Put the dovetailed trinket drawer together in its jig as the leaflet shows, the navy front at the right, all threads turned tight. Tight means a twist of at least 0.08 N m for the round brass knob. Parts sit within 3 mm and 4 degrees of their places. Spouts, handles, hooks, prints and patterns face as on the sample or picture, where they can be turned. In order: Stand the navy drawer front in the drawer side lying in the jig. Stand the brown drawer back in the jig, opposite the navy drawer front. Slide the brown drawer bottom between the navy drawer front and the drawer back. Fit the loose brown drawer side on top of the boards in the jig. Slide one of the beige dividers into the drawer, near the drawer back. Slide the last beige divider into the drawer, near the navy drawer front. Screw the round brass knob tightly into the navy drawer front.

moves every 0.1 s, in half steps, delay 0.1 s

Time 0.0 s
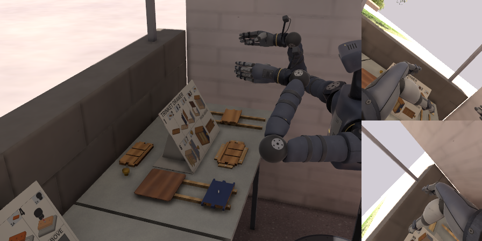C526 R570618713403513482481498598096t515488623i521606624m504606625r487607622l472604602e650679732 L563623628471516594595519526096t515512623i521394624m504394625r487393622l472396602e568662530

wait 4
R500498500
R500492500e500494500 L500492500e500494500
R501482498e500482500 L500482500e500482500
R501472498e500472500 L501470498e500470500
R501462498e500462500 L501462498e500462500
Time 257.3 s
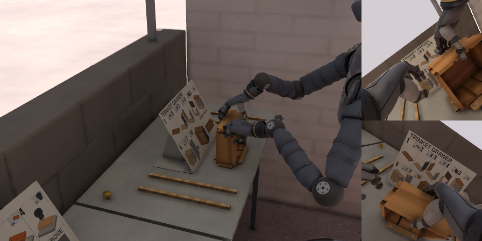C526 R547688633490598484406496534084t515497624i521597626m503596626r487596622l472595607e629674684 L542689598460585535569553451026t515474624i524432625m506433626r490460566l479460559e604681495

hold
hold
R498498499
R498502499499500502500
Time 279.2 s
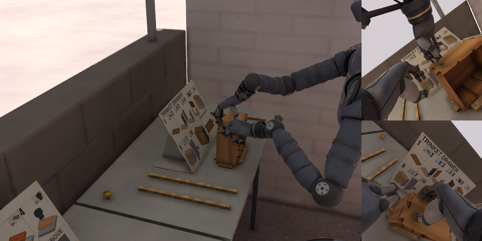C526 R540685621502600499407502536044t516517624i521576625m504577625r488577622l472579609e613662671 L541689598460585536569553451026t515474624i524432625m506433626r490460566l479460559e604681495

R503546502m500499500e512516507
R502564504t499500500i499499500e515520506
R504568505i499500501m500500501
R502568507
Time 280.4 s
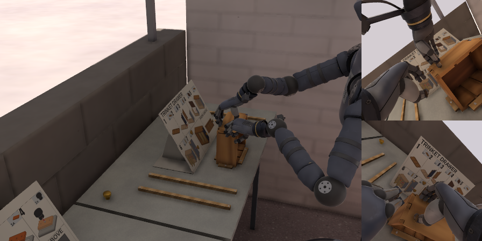C526 R539685620496600499407496536044t513516625i520574625m504575625r488577622l472579609e613663670 L543688598460584536568554451026t515474624i524432625m506433626r490460566l479460559e604681495

R499498502t501501500i502503501
R500488500t500498500i502503501
R503488500
R504492501t499498499i500499499m499499499
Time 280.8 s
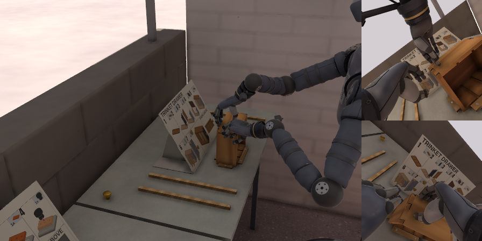C526 R539683620501600499407501536044t516519625i522579627m505578627r488577622l472579609e612661669 L541689598460585535569553451026t515474624i524432625m506433626r490460566l479460559e604681495

Ri499498499m499498499
R499500502i499498499
Ri500499499
hold
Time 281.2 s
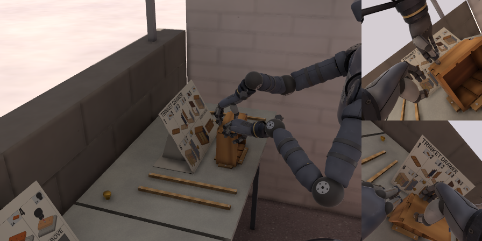C526 R539683620502600499407502536044t515518624i521577626m504577626r488577622l472579609e612661669 L542689598460585535569553451026t515474624i524432625m506433626r490460566l479460559e604681495

hold
hold
hold
hold
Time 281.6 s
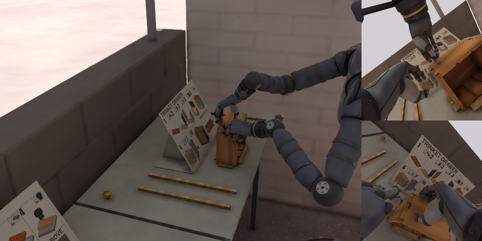C526 R539683620502600499407502536044t515518624i521576625m504577626r488577622l472579609e612661669 L542689598460585535569553451026t515474624i524432625m506433626r490460566l479460559e604681495

R512502531
R523502562
R528504576e535508566
R528504576
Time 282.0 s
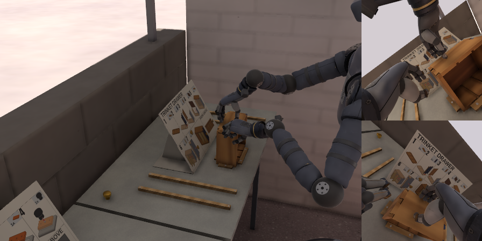C526 R543683629502600499407502536044t515518624i521576625m504577626r488577622l472579609e615663675 L542689598460585536569553451026t515474624i524432625m506433626r490460566l479460559e604681495

R528502573
R525502566
R518502546
R511504526
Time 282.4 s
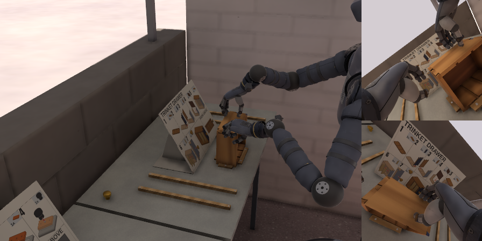C526 R548683644501600499407502536044t515518624i521576625m504577626r488577622l472579609e624664688 L542689598460585536569553451026t515474624i524432625m506433626r490460566l479460559e604681495

R504512511
R500518503
R500518500
R501524498
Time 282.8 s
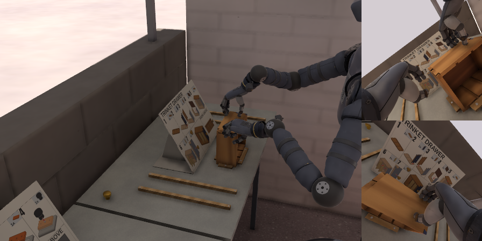C526 R549685647501600499407501536043t515518624i521575625m504576625r488577622l472579609e627665691 L542689598460585535569553451026t515474624i524432625m506433626r490460566l479460559e604681495

R500530497
R500540497
R500542497t500500501
Rm501501500
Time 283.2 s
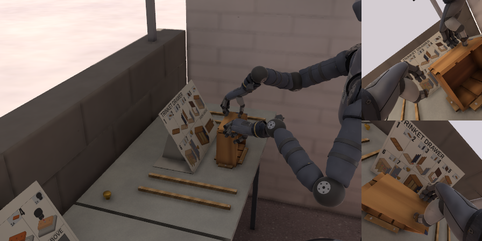C526 R549686647499600499407500536043t515517624i521575625m503576625r488577622l472579609e627666691 L543689598460584536569554451026t515474624i524432625m506433626r490460566l479460559e604681495

R497540490i500501501
R495540486
R493540482t502500501i501502501
R494542481
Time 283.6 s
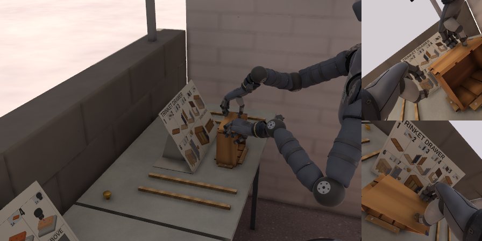C526 R549686646499600499407500536044t511517624i520575625m504576625r488577622l472579609e627666690 L542689598460584535569553451026t515474624i524432625m506433626r490460566l479460559e604681495

R496542479t507501501
R496538479t510501502i503503502m500501501
R497524488t512501502
R501508496t513501501m500500501e499494504
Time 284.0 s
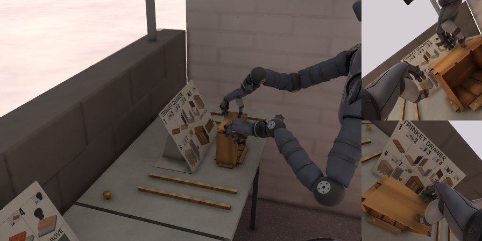C526 R548685644500600499407500536045t510517625i520576625m504577625r488577622l472579609e625666688 L543689598460584535569553451026t515474624i524432625m506433626r490460566l479460559e604681495

R501494498m500499500
R498484493t501500499i502500500
R490486470t496500499i500499499
R481496446t495499500i499498499
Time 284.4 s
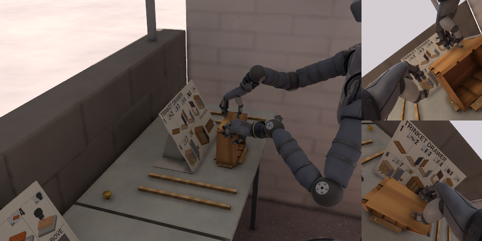C526 R547683641502600499407502535044t519518625i523577626m504576626r488577622l472579609e622664687 L542689598460585535569553451026t515474624i524432625m506433626r490460566l479460559e604681495

R475502434t496500500i498499499
R475504436
R486510462
R497516490
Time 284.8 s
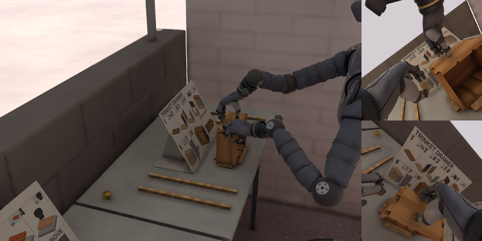C526 R543684629502600499407502535044t515518625i521576625m504576626r488577622l472579609e617663678 L541689598460585535569553451026t515474624i524432625m506433626r490460566l479460559e604681495

R503518502
R503524502
R502546501m499500500
R500564503
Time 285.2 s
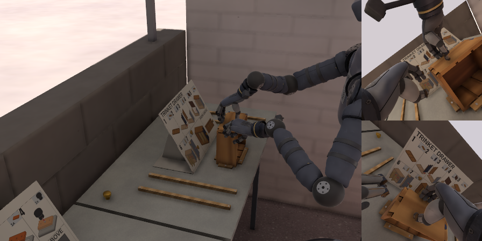C526 R542685628499600499406500535044t515517625i521576625m504576625r488577622l472579609e617664677 L542689598460584535569553451026t515474624i524432625m506433626r490460566l479460559e604681495

R502568504
hold
R499568504
R498568499i501500501
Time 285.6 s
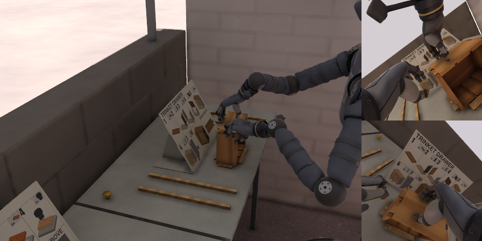C526 R542685628497600498406498535045t514516624i520576625m504576624r488577622l472579609e617665677 L543689598460584536569554451026t515474624i524432625m506433626r490460566l479460559e604681495

R498568496t501502500
R498568493i501501502e508514496
R497568490t502503500
R497562490i502502502m501502502
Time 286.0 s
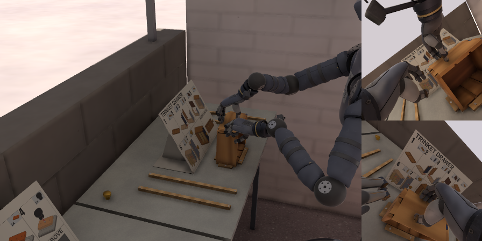C526 R542685628497600499407497536045t513515624i520575624m503575624r488577622l472579609e617664676 L543688598460584536568554451026t515474624i524432625m506433626r490460566l479460559e604681495

R499538494t504504501
R499512494t505504501i503503502m501503502
R498496496t504503501i503502502
R500486497t500499500
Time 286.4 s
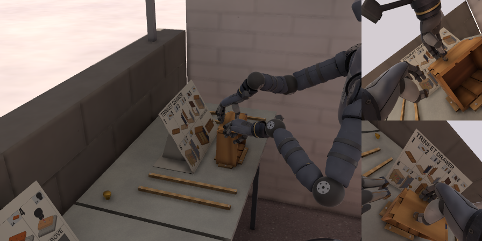C526 R542685627500600499407500536042t516519625i521576626m504577626r488577622l472579609e616664676 L542689598460585535569553451026t515474624i524432625m506433626r490460566l479460559e604681495

R503486500
Rt498498499i499499499m500499499
hold
L499502502
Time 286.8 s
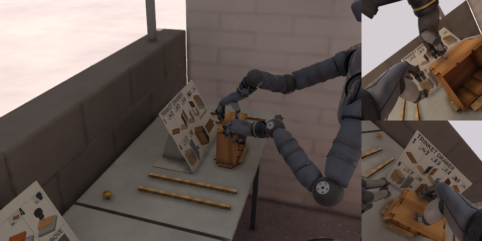C526 R542683627501600499407502536044t516518624i522577626m504577626r488577622l472579609e615662675 L542689598460585535569553451026t515474624i524432625m506433626r490460566l479460559e604681495

Ri499500499
hold
hold
hold
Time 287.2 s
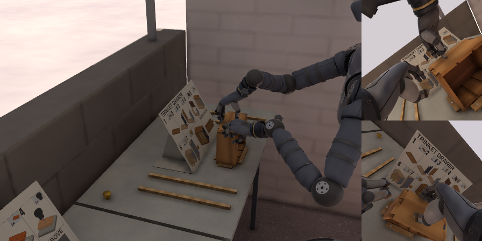C526 R542683627502600499407502536044t515517624i521576625m504577626r488577622l472579609e615662675 L541689598460585535569553451026t515474624i524432625m506433626r490460566l479460559e604681495

hold
hold
R512502534
R524504568
R531504583e542506567 L502500501
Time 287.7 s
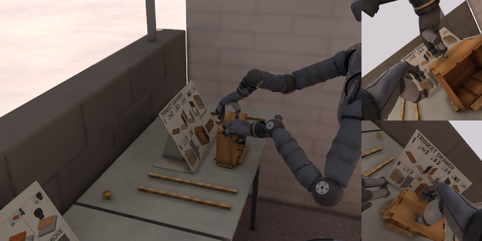C526 R543683630502600499407502536044t515517624i521576625m504577626r488577622l472579609e617663678 L541689598460585536569553451026t515474624i524432625m506433626r490460566l479460559e604681495

R530504577
R520502553
R511504526
R504512508
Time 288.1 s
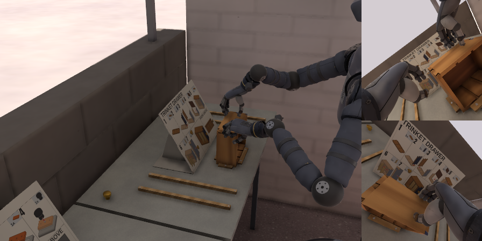C526 R549683646501600499407502535044t515517624i521576625m504577626r488577622l472579609e626664691 L542689599460585535569553451026t515474624i524432625m506433626r490460566l479460559e604681495

R500520503
R499520502
R502522501
R501530498
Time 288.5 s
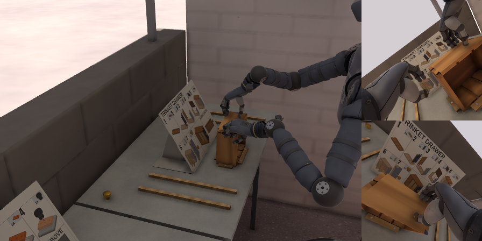C526 R549686647501600499407501536043t515517624i521575625m504576625r488577622l472579609e627665691 L542689598460584536569553451026t515474624i524432625m506433626r490460566l479460559e604681495

R501540498
R500540500501498496500t500500501i501501501
R500540497
R498540493
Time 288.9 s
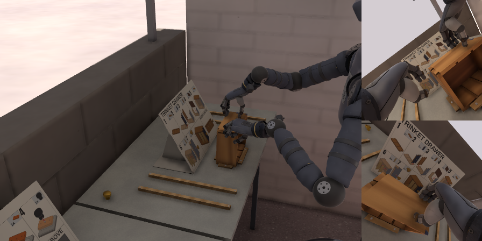C526 R549686647499600499406499535044t515518624i520576625m504576625r488577622l472579609e628666691 L542689598460584536569554451026t515474624i524432625m506433626r490460566l479460559e604681495

R496542489
R495542484t500500501
R494542481i502502501
R493542480m499500500
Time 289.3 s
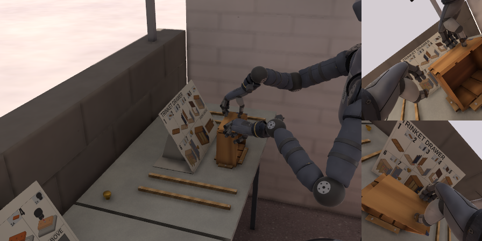C526 R549686646499600499407500536044t512517624i520575625m504576625r488577622l472579609e627666690 L543689598460584535569553451026t515474624i524432625m506433626r490460566l479460559e604681495

R494538481t507500501
R498524489t510501501 L493504500
R501508496t511501501i502502501
R501494498t509501501m501500500
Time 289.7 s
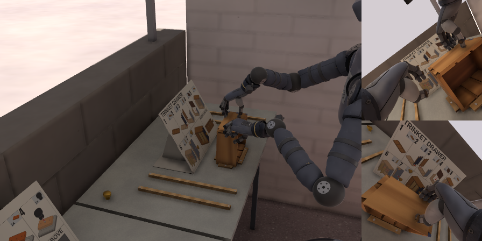C526 R548685644500600500406500535044t514517625i521576625m503576625r488577622l472579609e625665688 L542689598460584535569553451026t515474624i524432625m506433626r490460566l479460559e604681495

R498484493t503501500
R486484462t498500499e472484474
R475494429t496500499i499499499e458486449
R469502412e455492434
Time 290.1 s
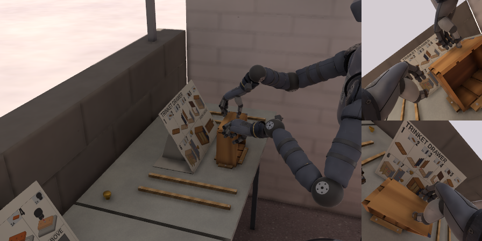C526 R547683640502600499406502535044t519518625i522578626m504576625r488577622l472579609e622664686 L542689598460585535569553451026t515474624i524432625m506433626r490460566l479460559e604681495

R469506417e460494433
R482510451e480498460
R495514486
R503520502
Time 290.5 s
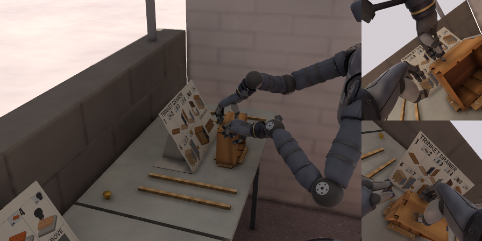C526 R541684624502600500406502535044t515518624i521576625m504576625r488577622l472579609e614662673 L541689598460585536569553451026t515474624i524432625m506433626r490460566l479460559e604681495

R503526502
R502546501
R502564501
R502568504i499500501
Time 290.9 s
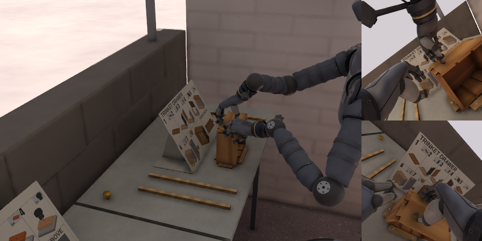C526 R540685624498600499406499535044t515517624i521576624m504576625r488577622l472579609e615663673 L542689598460584536569553451026t515474624i524432625m506433626r490460566l479460559e604681495

hold
R499568504t500501501i499500502m500501502
R497568500m500502502
R500568497t501502501
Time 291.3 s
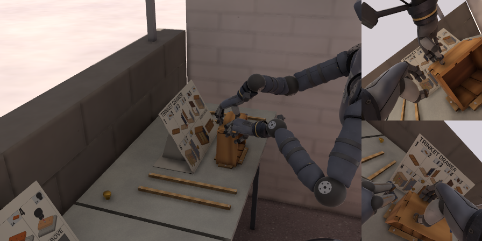C526 R540685623496600498406497535044t514516624i521575624m504575624r488577622l472579609e615664673 L543689598460584536569554451026t515474624i524432625m506433626r490460566l479460559e604681495

R499568494i500502502
R498568493t502503501i501502502m500504502
R498564493t503503501
R498540496i502503502
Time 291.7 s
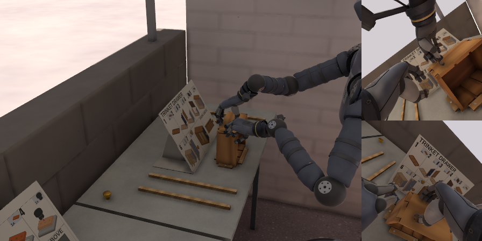C526 R540685623496600499407496535044t512516625i519575625m504575625r488577622l472579609e615664672 L543688599460584536568554451026t515474624i524432625m506433626r490460566l479460559e604681495

R498514499t505503500m501504502
R498498499
R498488499t500499499i503502501
R502488501
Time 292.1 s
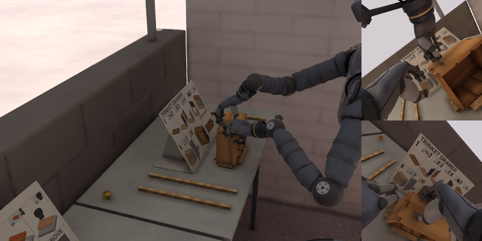C526 R540684622500600500406500535043t517519625i520576627m504578626r488577622l472579609e614663671 L542689598460585535569553451026t515474624i524432625m506433626r490460566l479460559e604681495

R504492501t498498500i500499499m500498499
Rt499499500
hold
hold
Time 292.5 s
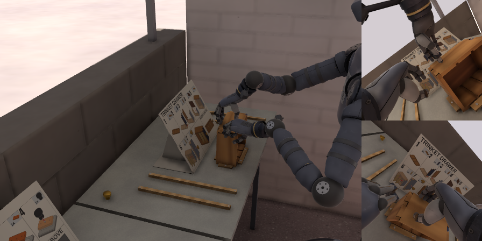C526 R540683622501600499406501535045t515517624i522576626m505577626r488577622l472579609e613662671 L542689598460585535569553451026t515474624i524432625m506433626r490460566l479460559e604681495

hold
hold
hold
hold
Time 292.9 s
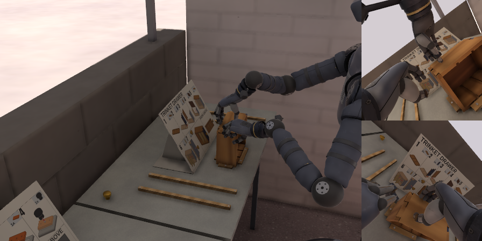C526 R540683622502600499406502535044t515517624i521576626m505577626r488577622l472579609e613662671 L542689598460585535569553451026t515474624i524432625m506433626r490460566l479460559e604681495

hold
R510502530e511500528
R521502558e526504552
R526502569e532508557
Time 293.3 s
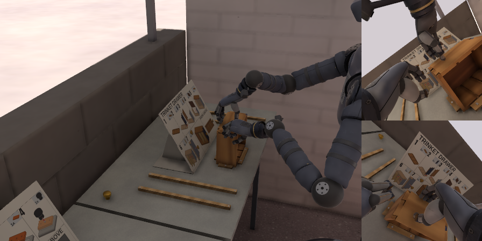C526 R542683627502600500406502535044t515517624i521576626m505577626r488577622l472579609e614662674 L541689598460585536569553451026t515474624i524432625m506433626r490460566l479460559e604681495

R527504568e535508554
R525504566
R522502561
R516502545
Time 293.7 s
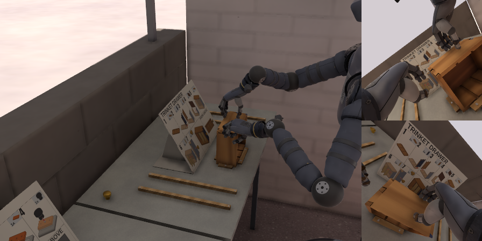C526 R547683642501600499406501535044t515517624i521576626m505577626r488577622l472579609e622664686 L542689598460585536569553451026t515474624i524432625m506433626r490460566l479460559e604681495

R509502524
R503510510
R502520501
R501520498
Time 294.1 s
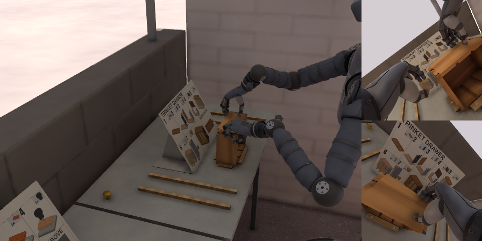C526 R549685647501600499406501535044t515517624i521576626m505577626r488577622l472579609e626665691 L542689598460585535569553451026t515474624i524432625m506433626r490460566l479460559e604681495

R501524498
R500530497
R500540497m499499499
R500542497i501500499
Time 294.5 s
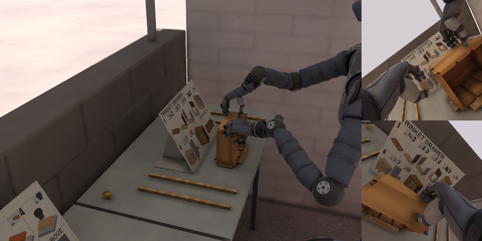C526 R549685647499600499406500535044t515517624i520576626m504576626r488577622l472579609e627666691 L542689598460584536569553451026t515474624i524432625m506433626r490460566l479460559e604681495

R501542496i501500500
R499542492
R495540486
R495540484m501501501
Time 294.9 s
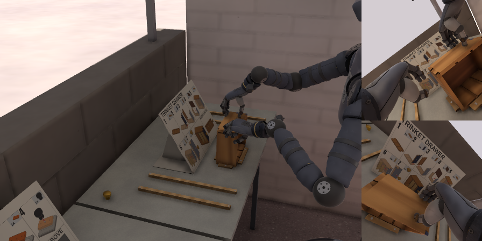C526 R549686646499600499406500535044t513517624i520576625m503575625r488577622l472579609e627666690 L542689598460584536569553451026t515474624i524432625m506433626r490460566l479460559e604681495

R494540481t504501501i502500501
R496540479t506501501
R496538479t509502501
R497524488t510502501i502501501
